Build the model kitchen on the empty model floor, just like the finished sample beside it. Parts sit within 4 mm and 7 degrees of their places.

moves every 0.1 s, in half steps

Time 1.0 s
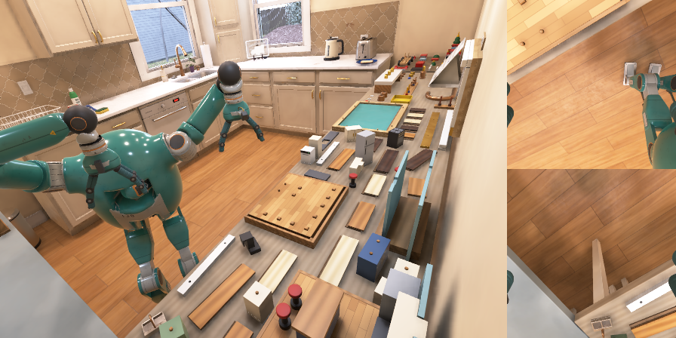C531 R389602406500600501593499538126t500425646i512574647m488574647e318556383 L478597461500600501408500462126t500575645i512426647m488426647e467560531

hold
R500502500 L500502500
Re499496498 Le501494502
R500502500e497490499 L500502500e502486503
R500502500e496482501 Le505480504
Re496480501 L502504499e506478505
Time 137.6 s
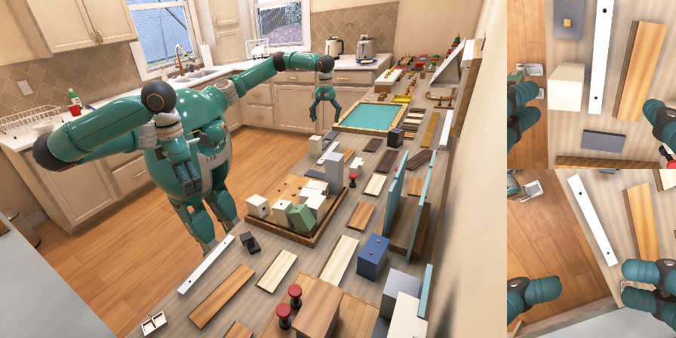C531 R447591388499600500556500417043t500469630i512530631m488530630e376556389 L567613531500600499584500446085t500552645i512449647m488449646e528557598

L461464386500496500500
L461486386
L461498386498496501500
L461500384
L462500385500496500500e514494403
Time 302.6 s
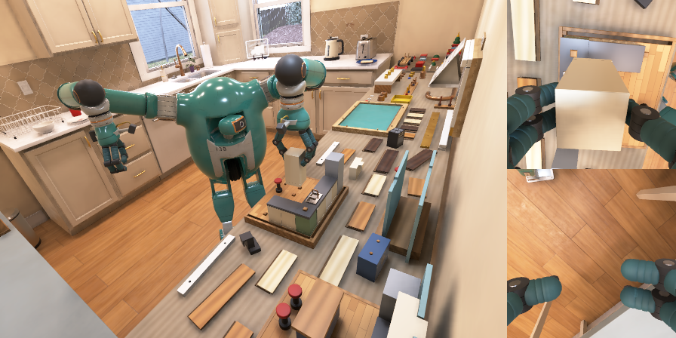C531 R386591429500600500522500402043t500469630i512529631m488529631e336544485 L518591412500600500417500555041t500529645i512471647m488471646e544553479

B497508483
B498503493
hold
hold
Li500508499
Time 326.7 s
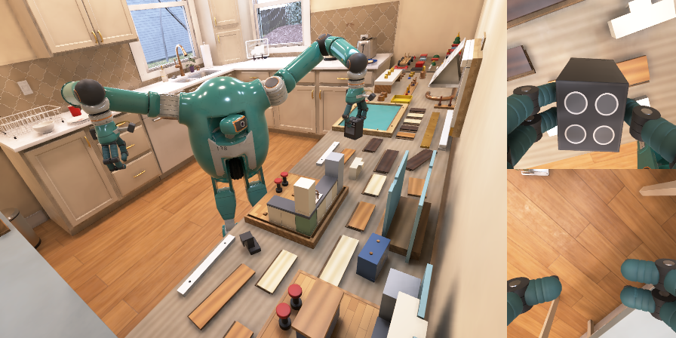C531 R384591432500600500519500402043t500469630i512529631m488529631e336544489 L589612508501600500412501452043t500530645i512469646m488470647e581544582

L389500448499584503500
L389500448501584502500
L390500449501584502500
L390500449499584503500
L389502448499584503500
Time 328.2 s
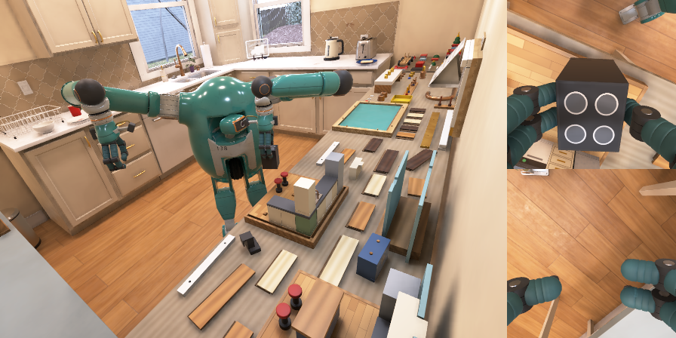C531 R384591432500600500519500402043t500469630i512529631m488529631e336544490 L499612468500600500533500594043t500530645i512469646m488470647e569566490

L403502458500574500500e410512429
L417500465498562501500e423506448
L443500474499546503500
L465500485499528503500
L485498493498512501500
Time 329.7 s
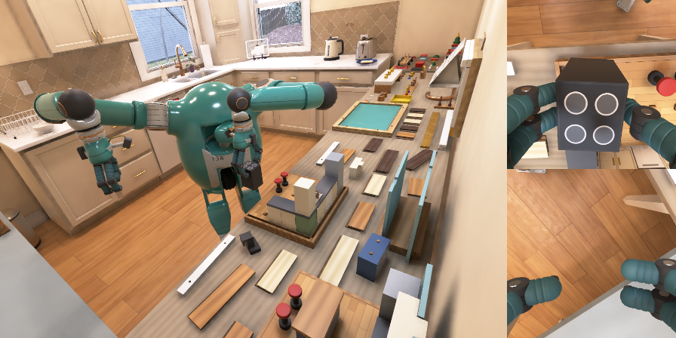C531 R396591397500600500535500406043t500469630i512529631m488529631e339544451 L484613439500600500565500576043t500530645i512469646m488470647e552568470

B541476544
B531481534
B519488522
B507496508
hold
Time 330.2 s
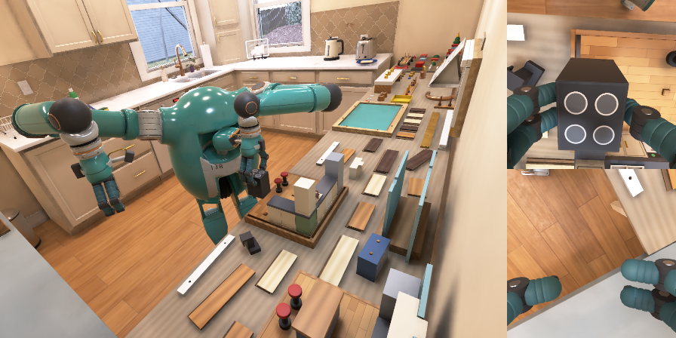C531 R405591379500600501544501410043t500469630i512529631m488529631e344544422 L489613428500600500558500582043t500530645i512469646m488470647e554568465

hold
hold
hold
hold
hold
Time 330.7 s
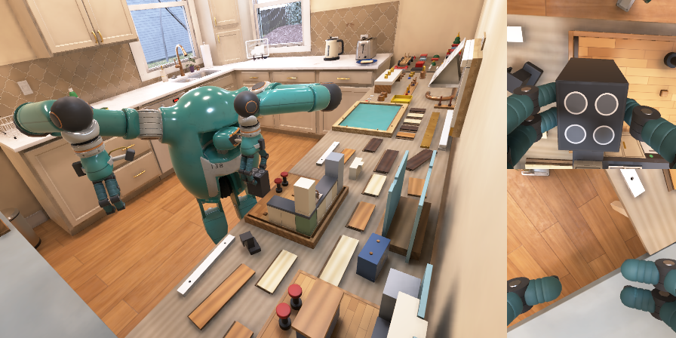C531 R404591380500600500543500410043t500469630i512529631m488529631e344544423 L489613429500600500558500582043t500530645i512469646m488470647e554568465

hold
hold
hold
L502508499
L503520498
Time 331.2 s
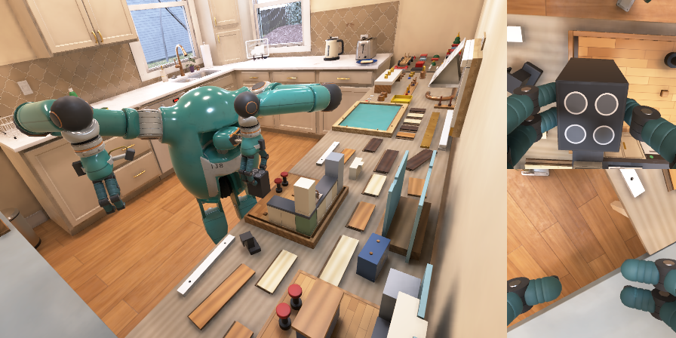C531 R404591380500600500543500410043t500469630i512529631m488529631e344544423 L489614429500600500558500582043t500530645i512469646m488470647e554568465

L503538498
L500554500
L500562500
L500560500
L500544500
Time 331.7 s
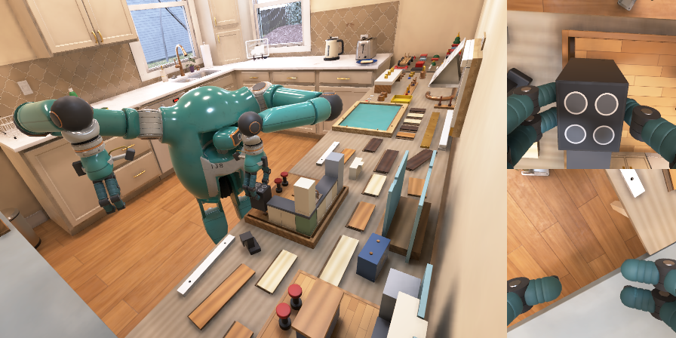C531 R405591380500600500543500410043t500469630i512529631m488529631e344544423 L490629429500600500558500582043t500530645i512469646m488470647e555576465

L500526500
L500512500
hold
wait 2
L502500499
L503504498
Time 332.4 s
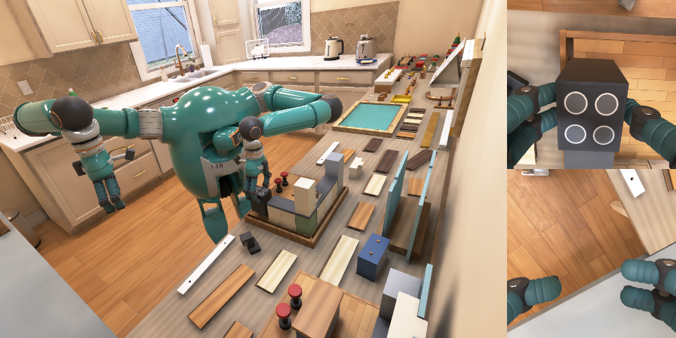C531 R405591380500600500543500410043t500469630i512529631m488529631e344544423 L490631429500600500558500582043t500530645i512469646m488470647e555579465

L505506497
L506506498
L506506498
L506508498
L506508498
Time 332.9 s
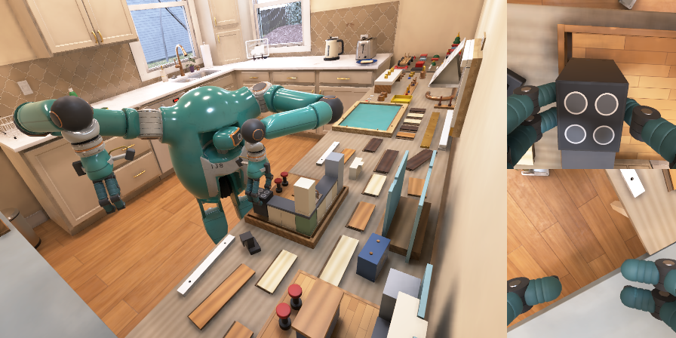C531 R405591380500600500543500410043t500469630i512529631m488529631e344544423 L491633428500600500558500582043t500530645i512469646m488470647e556580466

L502510499
L500510500
L500510500500502500500
L500510500
L500512500
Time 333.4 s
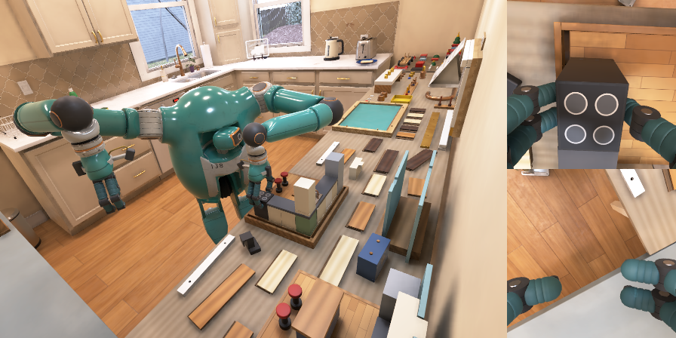C531 R405591380500600500543500410043t500469630i512529631m488529631e344544423 L492636428500600500558500581043t500530645i512469646m488470647e556581466

L500510500
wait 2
L500504500t500493499i500506499m500506499
Lt500498500i500501500m500501500
Lt500501500i500499500m500499500
Lt500502500i500497500m500497500
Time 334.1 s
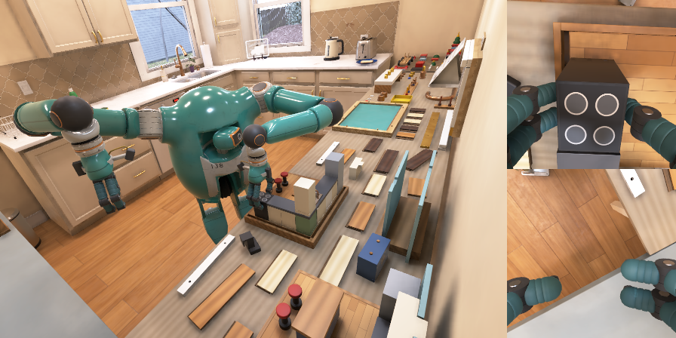C531 R405591380500600500543500410043t500469630i512529631m488529631e344544423 L492637428500600500558500581045t500531645i512469646m488469647e556582466

Lt500503500i500496500m500496500
Lt500506500i500494500m500495500
Lt500506500i500496500
Li500497500m500497500
hold
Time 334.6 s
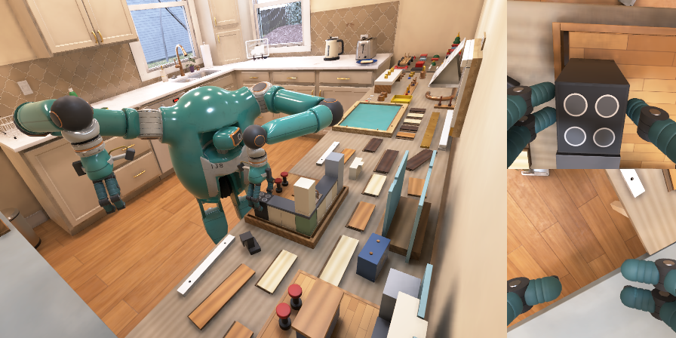C531 R405591380500600500543500410043t500469630i512529631m488529631e344544423 L492637428500600500558500581057t500538645i512463646m488464647e556582466

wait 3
Ri500501500m500501500
Rt500494507i500507507m500507507
Rt500479516i500522515m500522515
Rt500465516i500534515m500534515
Rt500467510i500536509m500536509
Rt500478502
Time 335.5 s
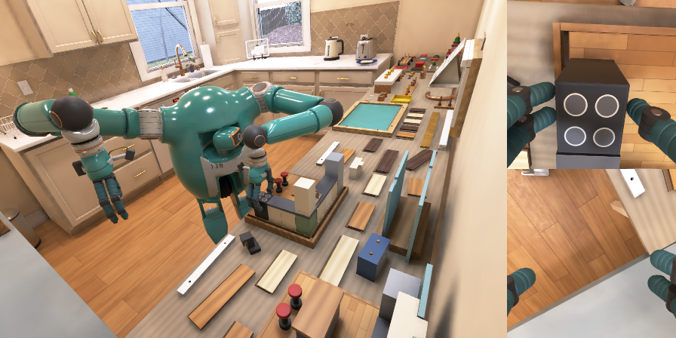C531 R405591380500600500543500410106t500438647i512562647m488562647e344544423 L492637428500600500558500581058t500538645i512463646m488463646e556582466

Rt500487499
Ri500504499m500504499
Rt500496499
R500500500500502500500t500506500i500494500m500495500 L500496500
R501500497500510500500t500512500i500488500m500488500 L499484498
R500500493500522500500i500488500m500488500 L499468496
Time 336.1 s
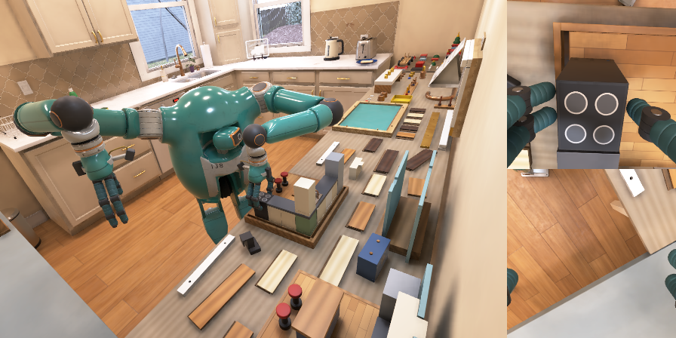C531 R405591380500600500540500409120t500431646i512568647m488568647e344544423 L492636428500600500558500581058t500538645i512463646m488463646e556581466

R499500488500540500500t500509499i500489499m500489499 L503446498
R499500484500556500500t500507500i500489500m500489500 L515428504500496500500
R498500480500572500500t500506500i500488500m500489500 L535416512500490500500
R500500478500580500500t500505499i500487500m500488500 L558412521500484500500
R501500477500582500500t500506499i500488500m500488500e512492492 L581410529501476502500
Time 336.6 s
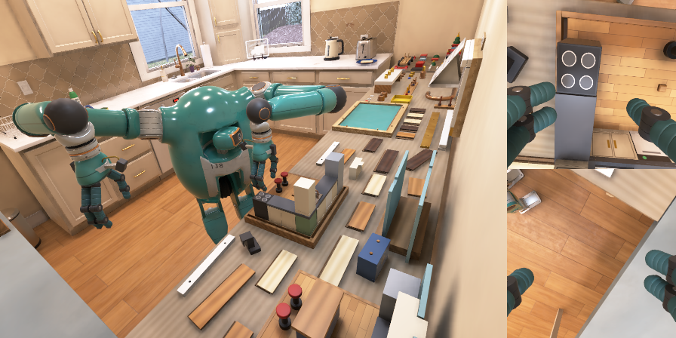C531 R404591375500600500485500401090t500443646i512550647m488551647e346544421 L499616430500600499553501585058t500538645i512463646m488463646e561570471

R500500476500584500500t500507500i500495500m500495500e513488494 L597410535503472501500
R500498476500584500500t500508500i500496500m500495500 L604412538502470499500
R500502476500584500500t500509500 L608420540502468499500
R499500477500584500500t500499500i500498500 L608434540500468500500e540464589
R499500477500584500500t500498500i500499500m500499500e513494494 L607452538500468500500e530460593
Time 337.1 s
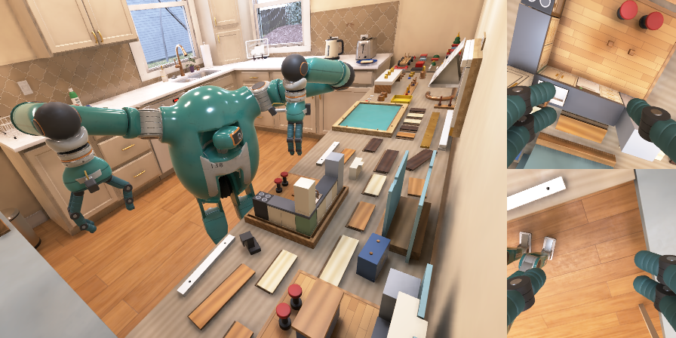C531 R404591368500600500419500441073t500453646i512543647m488543647e350542419 L527594440500600500526501597058t500538645i512463646m488463646e574559495

R500500478500584500500t500503500m500499500e515490494 L607476538502468499500e525474592
R501494477499582498500e514490495 L608488540501470497500e520488588
R500504476500582500500t500506500e516496491 L606502541502470499500e516500579
R500500476500584500500t500502500i500497500m500497500e516494491 L603500536500470500500e510500571
R500498476500584500500i500499500m500499500e515494494 L590500533500472500500
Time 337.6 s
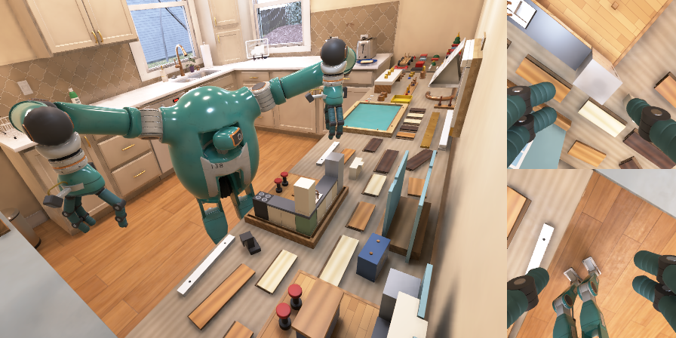C531 R404591362500600500401500517069t500456646i512542647m488542647e354540417 L556591450499600500497500600058t500538645i512463646m488463646e579555518

R499500477500584500500t500501500e516496491 L573502528502478499500
R499502477500584500500i500501500m500501500e515494494 L550500519501486497500
R500502476500584500500 L528502510502492499500
R499496474500584500500
R497502475500582500500 L503502501
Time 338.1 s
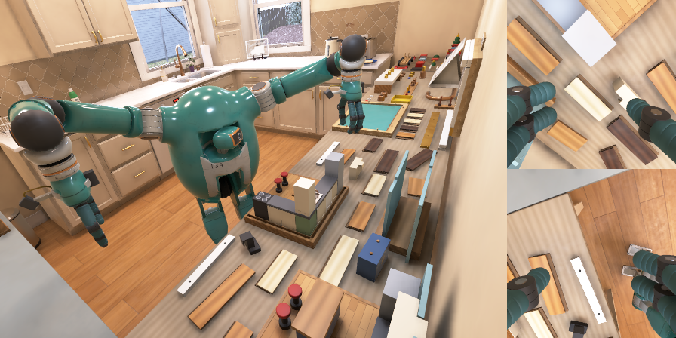C531 R404591355500600500443500582068t500457646i512542647m488542647e359539415 L569591455500600501484499599058t500538645i512463646m488463646e579555525

R500502476500584500500
R500500478500582500500
R499500481500572500500e520492494
R499500484500558500500
R501498487500540500500
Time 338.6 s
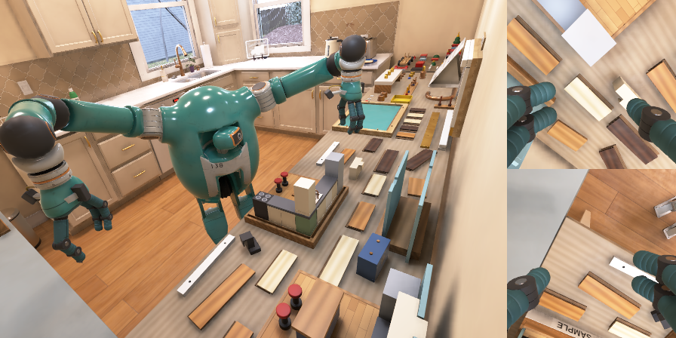C531 R404591349500600500509500600068t500457646i512542647m488542647e364538413 L569591455500600501484499599058t500538645i512463646m488463646e579555525

R500502493500524500500
hold
R500500500500502500500
hold
hold
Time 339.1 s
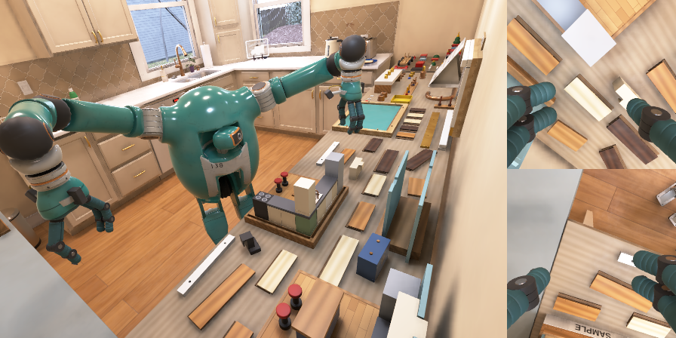C531 R404591348500600500520500598068t500457646i512542647m488542647e365538412 L569591455500600501484499599058t500538645i512463646m488463646e580555525

B500500501
B500499506
B501498515
B502496525
B503494534
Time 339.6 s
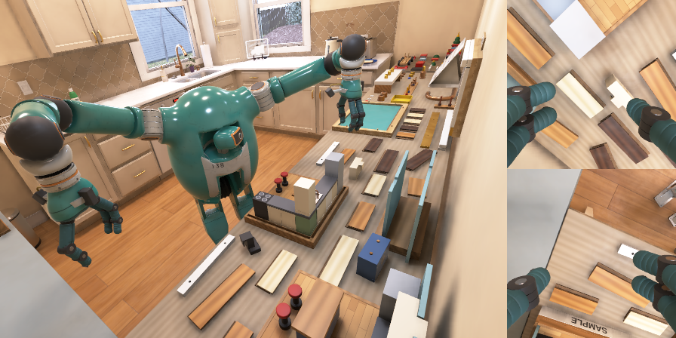C531 R412591346500600500514500599068t500457646i512542647m488542647e368538408 L571591461500600501479499598058t500538645i512463646m488463646e578555530

B504493542
B504492550
B505491558
B506490564
B506489569
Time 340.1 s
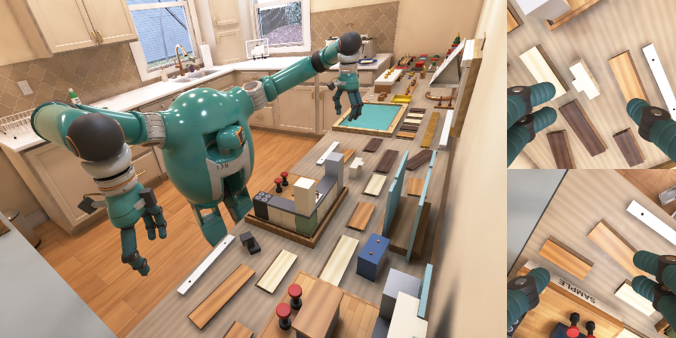C531 R444591338500600500493500600068t500457646i512542647m488542647e387538391 L575591484500600500459499591058t500538645i512463646m488463646e568555552

B506488573
B507487576
B507487579
B507487581
B507488581
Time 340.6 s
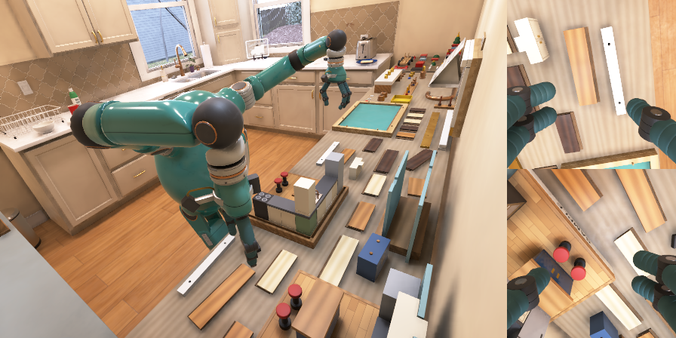C531 R491591338500600500464500593068t500457646i512542647m488542647e419538372 L572591517500600500434499575058t500538645i512463646m488463646e546555579

B507488580
B507488577
B507488573
B506489568
B505490563
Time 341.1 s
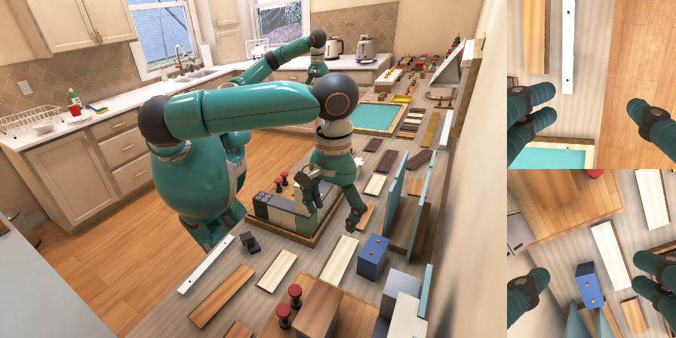C531 R533591352500600500439500579068t500457646i512542647m488542647e456538365 L561591546499600500415499553058t500538645i512463646m488463646e518555599

B505491558
B504492551
B504493543
B503494534
B502496525
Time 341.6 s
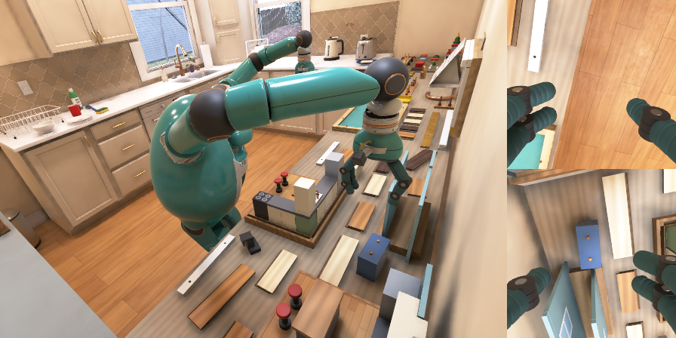C531 R555591365500600500427500568068t500457646i512542647m488542647e479538365 L551591561499600500408499538058t500538645i512463646m488463646e498555607

B501497516
hold
hold
R499500498
hold
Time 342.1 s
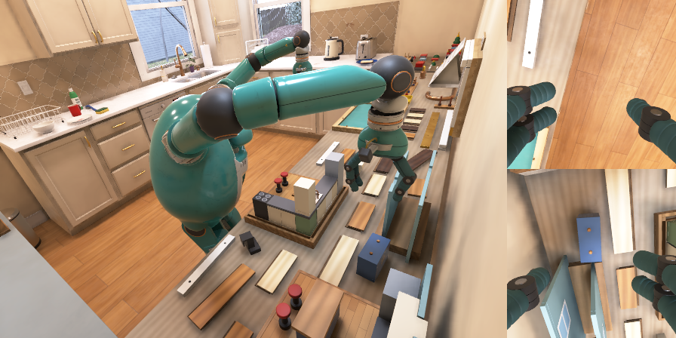C531 R557591367500600500425500567068t500457646i512542647m488542647e482538365 L549591563499600500407499537058t500538645i512463646m488463646e494555608

hold
R505510504
R510522508500498500500
R509540506
R504556502
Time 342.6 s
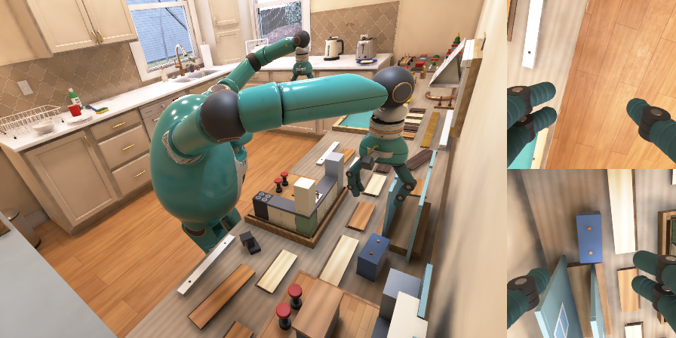C531 R559598368500600500425500566068t500457646i512542647m488542647e484540365 L549591563499600500407499537058t500538645i512463646m488463646e494555608

R502572499
R500582500
R500584500
R500584500
R500574500
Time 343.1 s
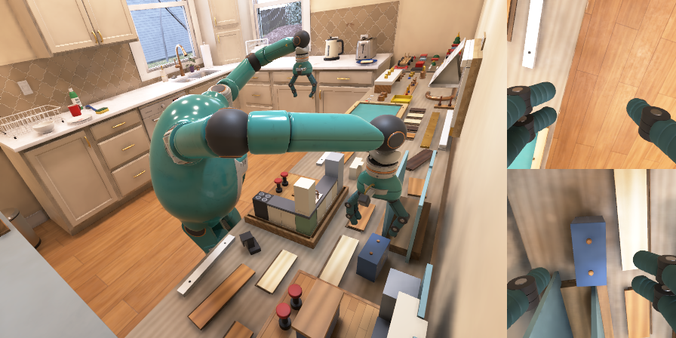C531 R559620368500600500425500566068t500457646i512542647m488542647e485547362 L549591563499600500407499537058t500538645i512463646m488463646e494555608

R500564500e509516499
R500546500
R500528500
R500512500
hold
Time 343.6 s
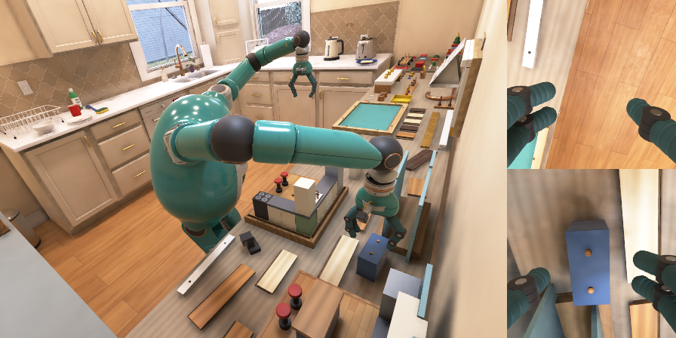C531 R559629368500600500425500566068t500457646i512542647m488542647e487550362 L549591563499600500407499537058t500538645i512463646m488463646e494555608

hold
R506506505
R513514513
R521528517
R521542517499498498500
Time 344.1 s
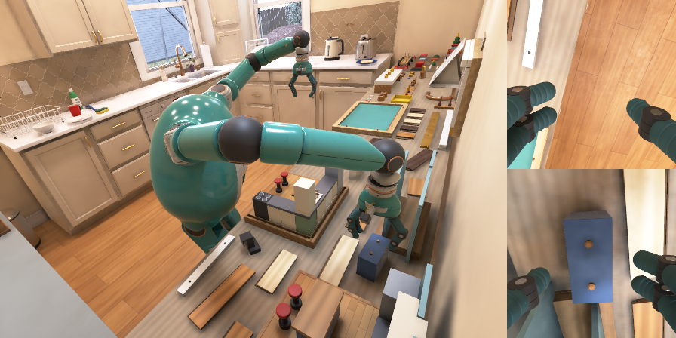C531 R562634371500600500425500566068t500457646i512542647m488542647e490552364 L549591563499600500407499537058t500538645i512463646m488463646e494555608

R515552511
R505552504t500504500i500496500m500496500
R500540500t500505500i500495500m500495500
R500524500t500505500i500495500
R500510500t500505500i500495500m500495500
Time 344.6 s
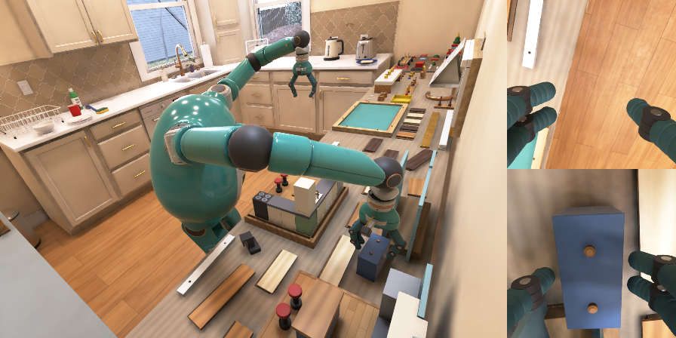C531 R563644372500600500424500565060t500461646i512538647m488538647e494557365 L549591563499600500407499537058t500538645i512463646m488463646e494555608

Ri500497500m500497500
Rt500510498i500493499m500492499
Rt500503500i500498500m500498500
Rt500510498i500492499m500492499
R500500500t500499501i500496501m500496501
